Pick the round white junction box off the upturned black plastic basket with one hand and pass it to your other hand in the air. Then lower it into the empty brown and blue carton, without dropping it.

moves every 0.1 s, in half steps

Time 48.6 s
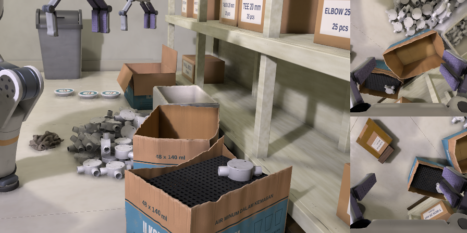C517 R453522454500600501556499583120e404464408 L475527565500600500555500583120e464463499

hold
R500506500 L500506500
R500522500e504520496 L500520500e502508500
R502538498e507536493 L502536500e506520499
R500544498e507542491 L502542498e508528499
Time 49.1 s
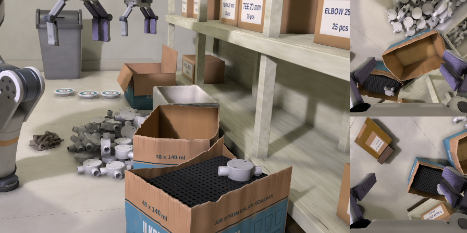C517 R454528454500600501556499583120e405468407 L475532565500600500555500583120e464465499

R500536500e505536493 L500538500e508526501
R500528502e504526496 L498530502e506516503
R500516500 L498518502e502502502
hold
hold
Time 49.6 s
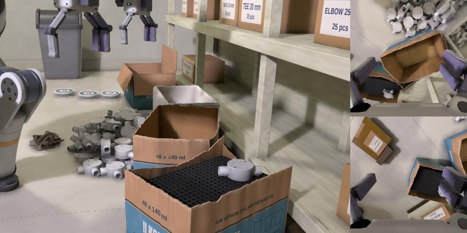C517 R453532454500600501556499583120e405473406 L475538565500600500555500583120e465468499

hold
L502500498
L509506489496498496500e501516492
L521512476491496493500e505530493
L539522456486490486500e499526490
L555532440480482482500
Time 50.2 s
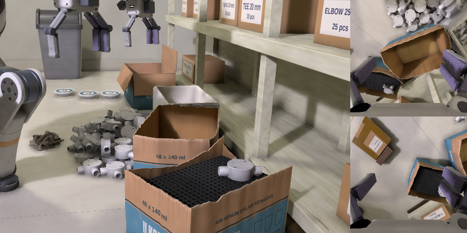C517 R453532454500600501556499583120e405473406 L479540560505600495553502585120e466472498

L563536431476470483500
L565534431475460487500
L563534431475450491500
L560532433475444493500
L560532435474442497500
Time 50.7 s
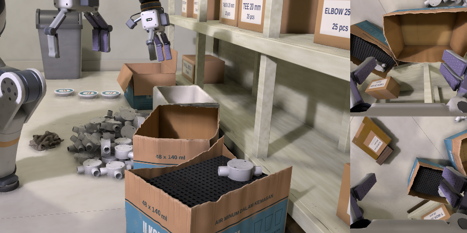C517 R453532454500600501556499583120e405473406 L495549543520596480519517597120e463474494

L558532436474444499500
L558532434472444501500e495494495
L558532436471444503500
L560532437471442505500
L560532437471444507460
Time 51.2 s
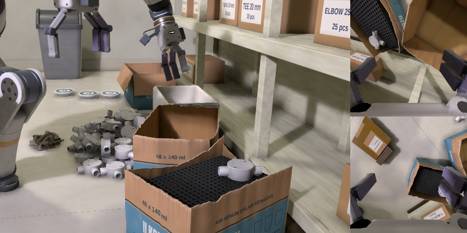C517 R453532454500600501556499583120e405473406 L508557528529591471476537590120e462474492

L560530435469446506460
L560532435469446508460
L560532435469446508500
L560532435467446510500e518506518
L560532435466448512460e523500527
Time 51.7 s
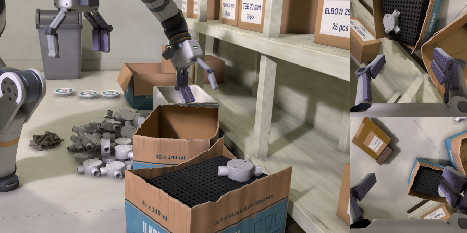C517 R453532454500600501556499583120e405473406 L525567510538584462433553551080e465476495

L560532437466448512460e530498538
L558534436466448514460e547480576
L558534436464450516460e562474620
R500500502 L558528432464452516460e566498643
L560526433464452518460e556536640
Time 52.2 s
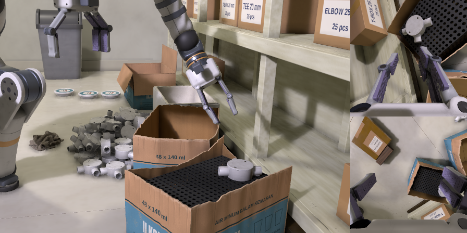C517 R453532454500600501556499583120e405473406 L538575495545578457415552506043e477475517

Re502500500 L558524436463452520465e541570628
L555520446463454520500e524592604
L551516458467456522500e509604574
L544514469471458521500e500594538
L529512479478468520500e495566511
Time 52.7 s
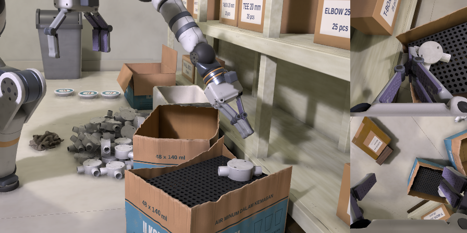C517 R453532454500600501556499583120e405473406 L552582479549574453415527454000e483497538

L520508488485478510500e496540496
L511504493491490505500e497518494
Le498504496
hold
hold
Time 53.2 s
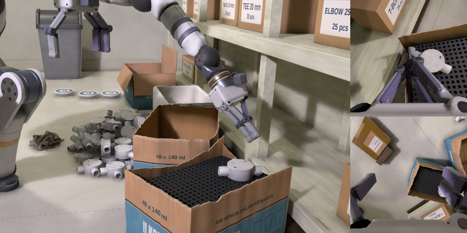C517 R453532454500600501556499583120e405473406 L555583478550573453419519444000e482501538

hold
L502510498
L502524498
L504542498
L506552499498500500500
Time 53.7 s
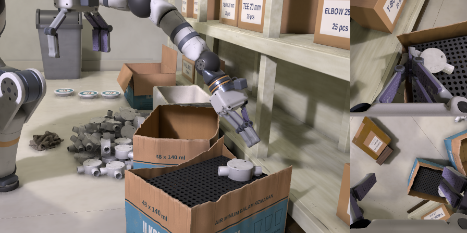C517 R453532454500600501556499583120e405473406 L555587477549573453419519445000e481507536

L506556501
L504550502
L496538498504504498500
L487526490512510499500
L474512479520518498500
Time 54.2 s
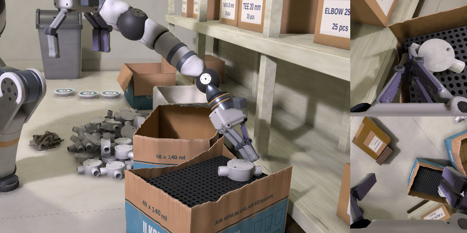C517 R453532454500600501556499583120e405473406 L554599477547575454417521448000e475521529

L465504472528526499500
L453502468534532500500
L447502468536532504500
L445504471531526510500
L441502469525522513500
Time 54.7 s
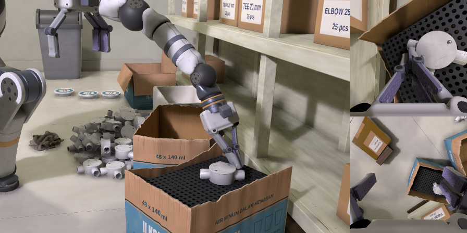C517 R453532454500600501556499583120e405473406 L543600469536587465407529477000e477514523

L441502471522518517500
L443502473520514516500
L452504478514508514500
L465502486511506511500
L483502494
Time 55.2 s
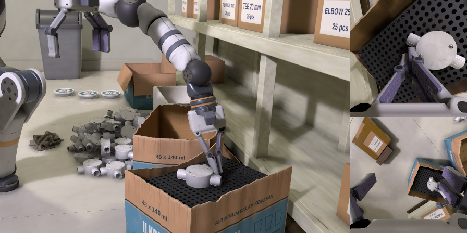C517 R453532454500600501556499583120e405473406 L530600463522595476402520492000e475511516

hold
hold
hold
R504506498502508500500 L490500499502500502500
R508512499506516499500 L478500495505502505500
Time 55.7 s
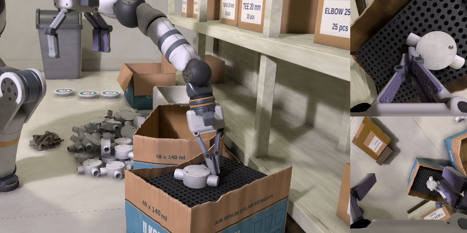C517 R454533454500600501557499582120e405474406 L529600463520595477402519492000e475511515

R516522500512530497500 L461502493511502509500
R522528499517542496500 L449504490512504514500
R526536499521550496500 L447504490512504514500
R528538499521554494500 L455500491513504512500
R530538498521556494500 L469488492509502507500
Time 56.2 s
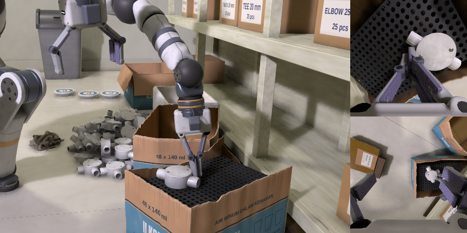C517 R459540454505599515583487554120e404480403 L518601461510599486401510497000e474508512

R530538498523556495500 L484474496505502505500
R530538498523556495500 L497450506502502504500
R530540498521554494500 L502432514496502504500e531444542
R530538500521556494500 L502418534487506509500
R530538498523556495500 L497418556480512514540
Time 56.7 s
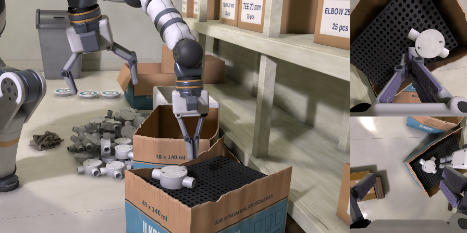C517 R467550453519594527598479505120e402488399 L516588463506599485400506499000e479496520

R532538498523556495500 L493418574474518517540
R532540498523556495500 L490420583470520519540
R530538498521556492500 L488422585467520520540
R530538498521556492500 L488422587467520520540
R530538498521556494500 L490422587467520520540
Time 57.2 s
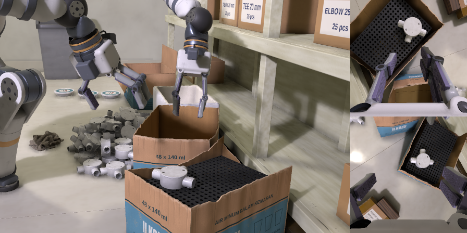C517 R475560452538587530586479454120e399496397 L513567484488591461401494515051e482487555

R530536498521556494500 L490422587469520521540e474512598
R530536498521556494500 L490422585469522521540
R530540498521554494500 L490426583470520519535
R534548500521554494500e500560518 L492440568474516515500
R538554502521552494500 L494458548482512512500
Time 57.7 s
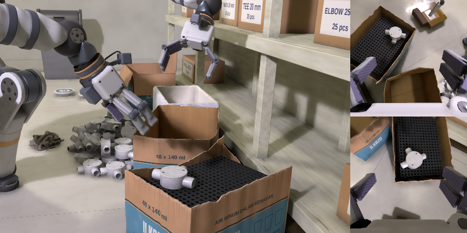C517 R483571451554581524553489416120e400507400 L511549504468575442407486534120e475489574

R542566505519548494500 L497480524
R543570507515542494500 L499492510498502504500
R536558506511530495500
R524540505506520497500
R512520501
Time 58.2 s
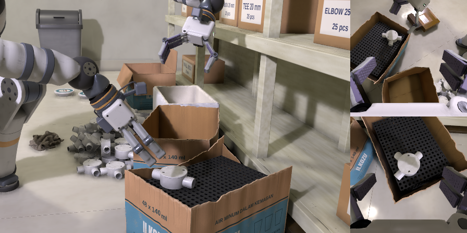C517 R492586452562577515523500403120e402521410 L510546507464572441408484537120e475489575

hold
hold
hold
R500500500
R502504502500504502470
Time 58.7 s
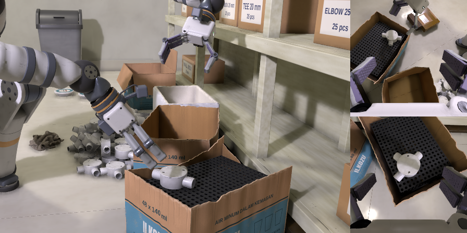C517 R493587453563577514522500402120e402522411 L510546507464572441408484537120e475489575

R507508505499508506500
R515516510499512508500
R523528511497516510500
R527538511497516510500
R529538509
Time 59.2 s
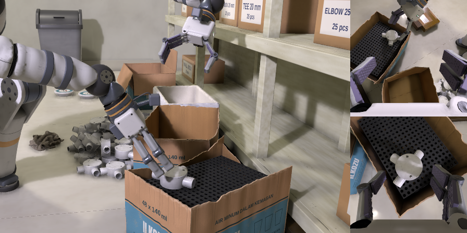C517 R498594455558582506510500401090e408523421 L510546507464572441408484537120e475489575

R528536505500504502500
R524532503
R518524502
R512514501
R508510501498500500470
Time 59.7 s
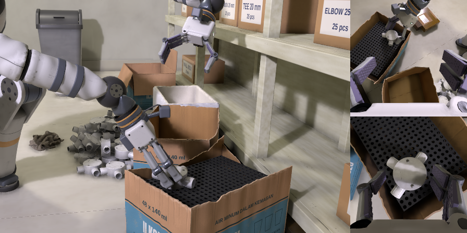C517 R502600456557582506510500400090e411525433 L510546507464572441408484537120e475489575

hold
hold
R502500498
hold
R500500500
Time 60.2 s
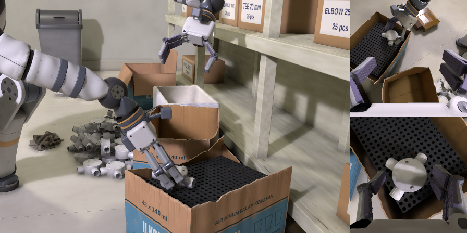C517 R503601456557582505510500400090e411525436 L510546507464572441408484537120e475489575

hold
hold
hold
R500500500500500500495
hold
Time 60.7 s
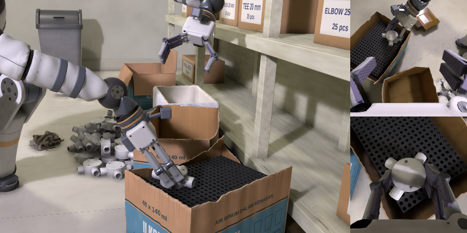C517 R503601456557582505510500400062e411525435 L510546507464572441408484537120e475489575

hold
R500492500 L498500498498502500500
R500480500 L494500497494502501500
R500462500 L489496495490504501500
R498450502504500498500 L483494494486504500500
R493444505513500493500 L479494491484506500500
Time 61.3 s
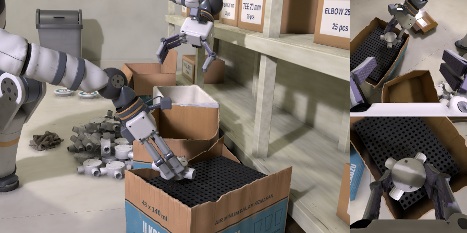C517 R503594456558582506509500400062e411523429 L508545506462568437409486540120e474490577

R488446513522500486500 L479494491482508502500
R484452520535500478500 L479494489482508502500
R479456528546498471500 L477494489482506502500
R474460531552498466500 L475494489482506502500
R472458531555498464500 L477492491480508502500
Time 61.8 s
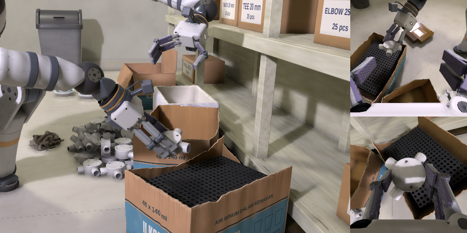C517 R499581461572563528512528405062e400527413 L502544504457557430412493547120e473492579

R472458529554500466500 L479494491482508502500
R472458529555500464500 L479494491482508502500
R472458529553500464500 L477494491482506502500
R473458527553500464500 L477492489482506502500
R473456527555500464500 L477494489482506502500
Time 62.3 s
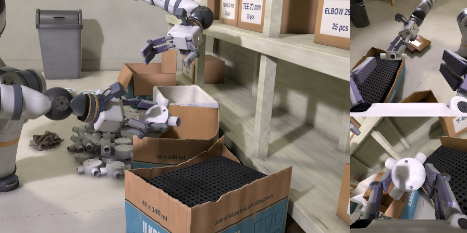C517 R492570468585521548526562426062e384542412 L496542501452544424415500553120e472494581

R473458527555500464500 L479498487484506500500
R471458527555500464500 L480504482488506501500
R471458527553500464500 L481506476492504501500
R471458525553500464500 L479510473494502501500
R471458525553500464500 L479512473496502502500
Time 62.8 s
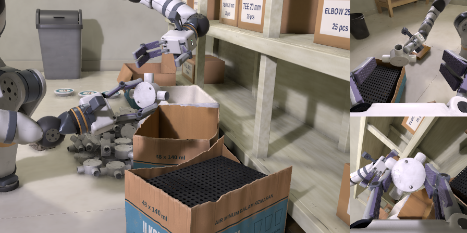C517 R484559474584471546549577460062e379551423 L491543496449536422418505557120e472496580

R471460523550500468500 L481512474496502500500
R473464521546500471500 L485510476496502500500
R480472516535500478500 L488508480
R489482511524500485500 L491506487
R495490505513500491500
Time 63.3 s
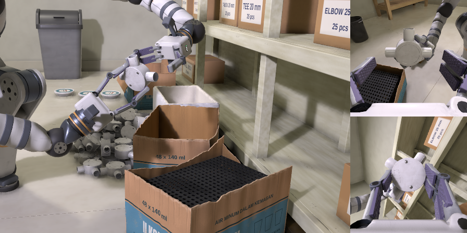C517 R479552479574440531566574486062e383554437 L487545491448534422419507558120e473497578

hold
hold
R500500500
hold
L498500496
L493502489498498498500
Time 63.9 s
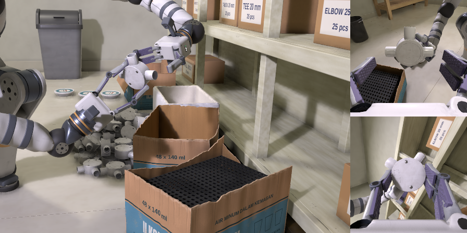C517 R479551479573438529567573488062e383554439 L487545490448534422418507557120e473497578

L486506482
L481508476500498496500
L479510471
L481512472
L484512478
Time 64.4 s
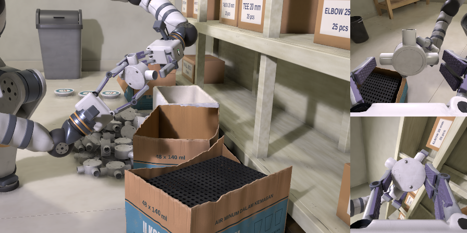C517 R479551479573438529567573488062e383554439 L482548483449535421418508557120e474497576

L490508485
L493504491500500498482
L496502496
L498500498500500500500e498508502
hold
